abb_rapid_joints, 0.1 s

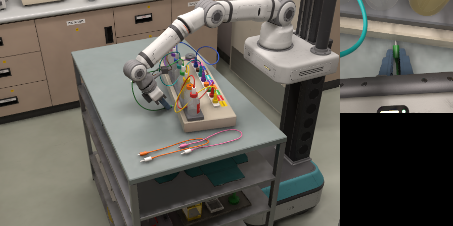R joints -12 74 45 5 94 9, 661 147 16, -55 -2 -84, -3 100 0, 12. Torso joints 578. Base. Camera 1173 1487 924, -30 -78 -55, -92 38 -3
MoveAbsJ [-11.8,73.5,44.7,5.4,94.4,9.1], vmax, fine, tool0;
g_MoveTo 11.7;
Set_torso [578.3];
Set_base [0.0,0.0,0.0];

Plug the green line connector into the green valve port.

MoveAbsJ [-11.9,73.4,45.3,5.7,94.2,9.1], vmax, fine, tool0;
g_MoveTo 0.2;
Set_base [-0.1,0.0,0.0];
